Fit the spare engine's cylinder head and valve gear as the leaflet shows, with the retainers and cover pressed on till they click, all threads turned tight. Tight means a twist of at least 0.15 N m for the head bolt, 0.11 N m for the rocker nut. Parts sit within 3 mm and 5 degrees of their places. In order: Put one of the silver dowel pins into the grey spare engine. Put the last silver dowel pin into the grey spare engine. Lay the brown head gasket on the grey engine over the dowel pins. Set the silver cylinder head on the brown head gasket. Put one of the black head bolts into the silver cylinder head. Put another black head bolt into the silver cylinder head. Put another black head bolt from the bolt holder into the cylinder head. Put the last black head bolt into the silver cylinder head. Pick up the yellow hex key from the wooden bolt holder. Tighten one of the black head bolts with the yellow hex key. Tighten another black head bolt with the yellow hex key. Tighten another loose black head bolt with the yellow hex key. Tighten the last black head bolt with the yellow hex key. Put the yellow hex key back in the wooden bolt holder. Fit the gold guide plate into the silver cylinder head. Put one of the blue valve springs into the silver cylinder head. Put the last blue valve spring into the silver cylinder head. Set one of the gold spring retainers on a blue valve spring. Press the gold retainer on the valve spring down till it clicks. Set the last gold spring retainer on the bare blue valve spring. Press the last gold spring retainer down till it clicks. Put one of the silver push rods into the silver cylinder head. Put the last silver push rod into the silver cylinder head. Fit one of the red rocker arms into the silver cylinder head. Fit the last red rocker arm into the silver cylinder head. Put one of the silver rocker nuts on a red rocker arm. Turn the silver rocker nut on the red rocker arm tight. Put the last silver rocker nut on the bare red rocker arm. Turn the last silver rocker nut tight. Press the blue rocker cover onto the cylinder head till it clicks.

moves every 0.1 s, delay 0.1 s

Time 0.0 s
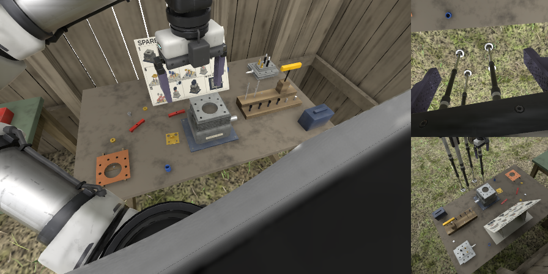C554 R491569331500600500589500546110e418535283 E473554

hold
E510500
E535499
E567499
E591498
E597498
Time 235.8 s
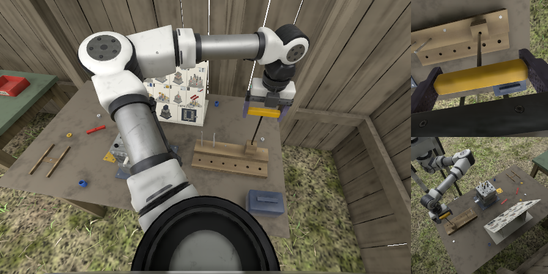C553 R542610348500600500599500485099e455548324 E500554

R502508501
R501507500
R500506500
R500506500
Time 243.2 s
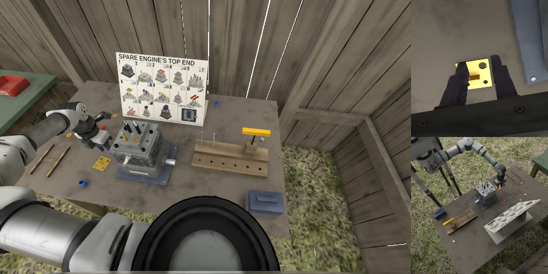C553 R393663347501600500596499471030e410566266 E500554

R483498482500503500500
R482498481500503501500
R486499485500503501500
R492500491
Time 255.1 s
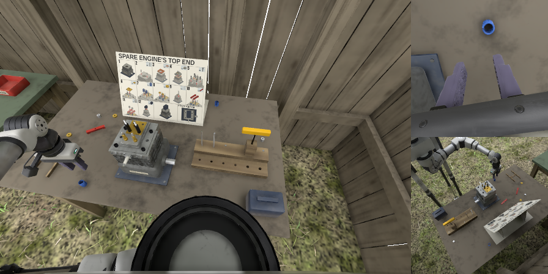C553 R380654319501600500400501500036e409575236 E500554

R491514490
hold
hold
hold
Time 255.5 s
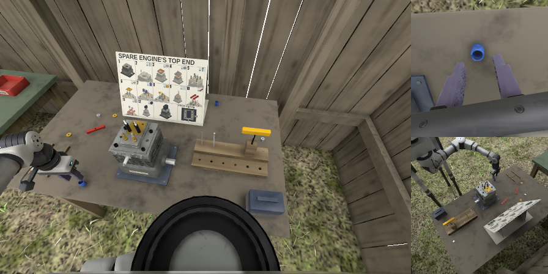C553 R376659316501600500400501499036e409577234 E500554

R501504500
R502511500
R502520499
R502525499
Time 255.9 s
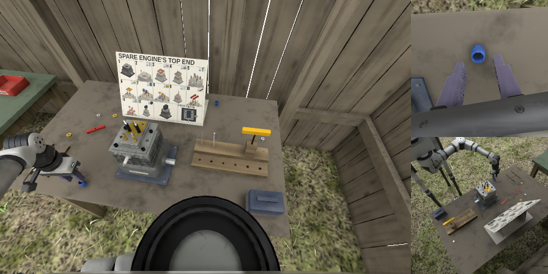C553 R377662316501600500400501499036e409578235 E500554

R501522500
R500516500500500501500
R500508500
R500503500
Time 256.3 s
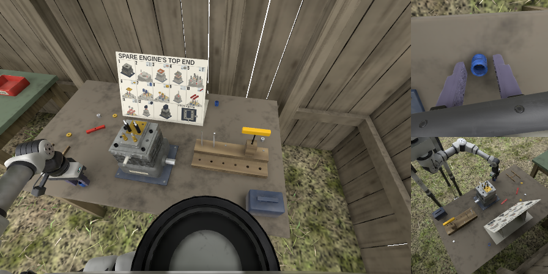C553 R377670315500600500400500499036e409583236 E500554

hold
R500500500500500500496
hold
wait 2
R500500500500499500496
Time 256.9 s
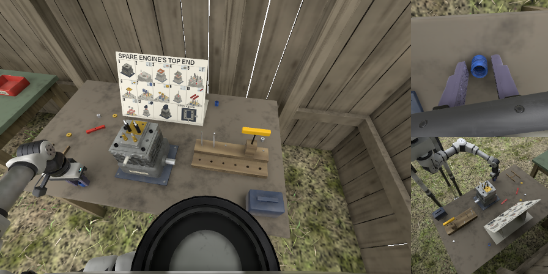C553 R377670315500600500400500499032e409583236 E500554

hold
R500500500500500500496
hold
R500500500500500500496
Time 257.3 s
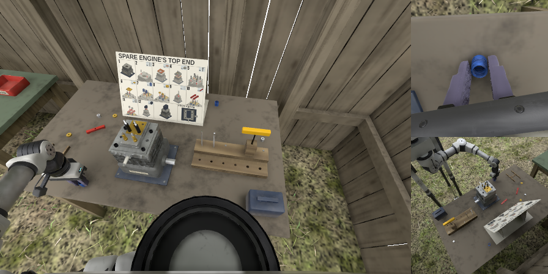C553 R377670315500600500400500498024e409583236 E500554

hold
R500500500500500500496
hold
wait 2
R500494500
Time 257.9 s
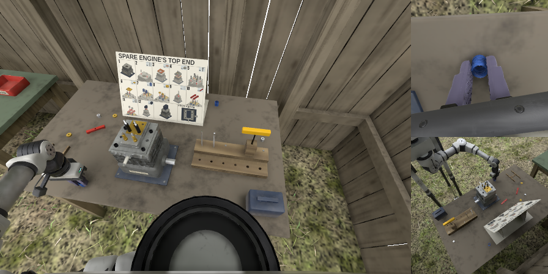C553 R377670315500600500400500498020e409583236 E500554

R501487500500499500500
R504479502500494500500
R509473504500486500500
R517464507500474500500
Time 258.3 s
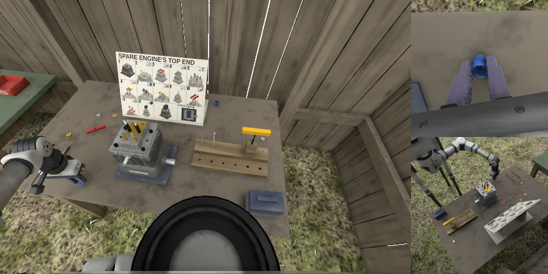C553 R379663316500600500401500490020e409578235 E500554

R524456509500463500500
R531449512500455500500e501475497
R534446513500452499500e501473501
R537446515500453499500
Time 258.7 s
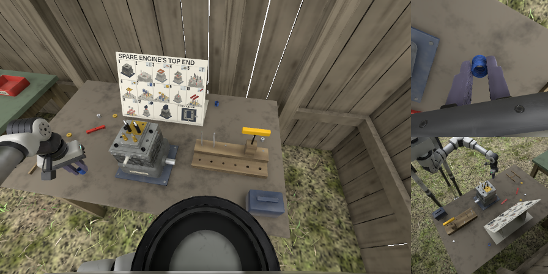C553 R390645321500600500422500438020e409569233 E500554

R539448515500456499500
R542451517500461500500
R544454518499467500500
R548458519499474499500
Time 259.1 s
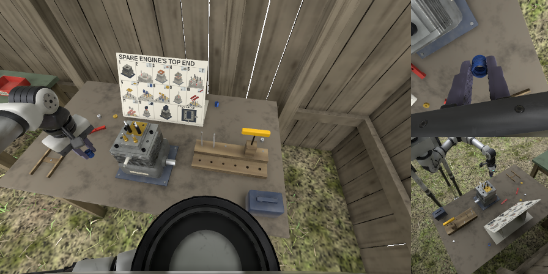C553 R406625327499600500465500406020e411556237 E500554

R550462520500481499500
R548469519500489500500
R543475517500495500500
R532484512
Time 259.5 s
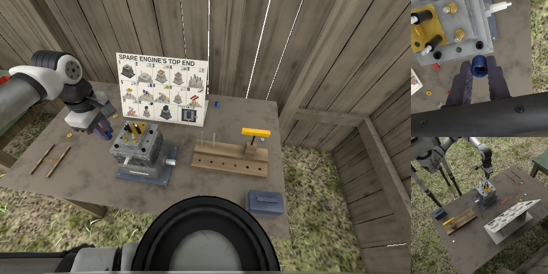C553 R425612335499600500483500401020e412546245 E500554

R520490508500499499500
R509495504
hold
hold
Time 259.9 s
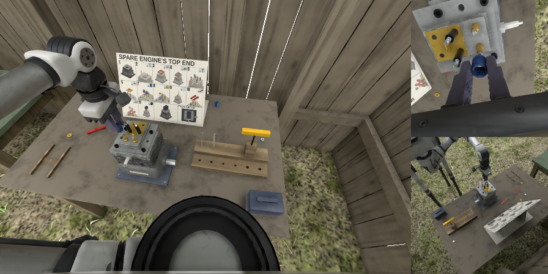C553 R430609337500600500484500401020e413544248 E500554

hold
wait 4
R499506500500500502500
R498512500500500503500
R499519500500500503500
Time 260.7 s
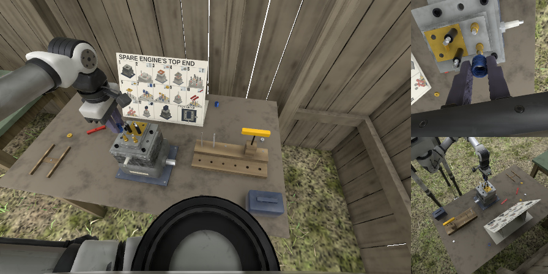C553 R430611337499600500484500401020e413545248 E500554

R499522500
R500521500
R500517500
R500513500
